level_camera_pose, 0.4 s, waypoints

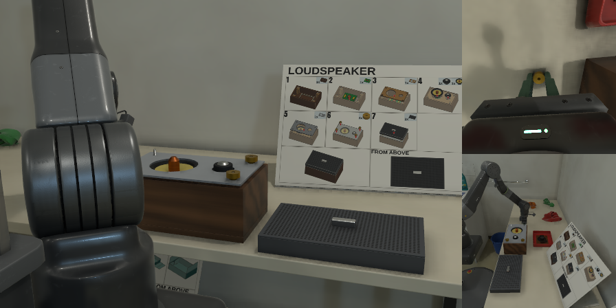R -274 366 1057, 0 100 0, 94 0 -33, 23. Base. Camera 381, 0 26 97, 100 1 0
R431592514500600500594500467023 B500500500

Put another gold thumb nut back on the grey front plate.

R432587514500600500597500475000 B501500500
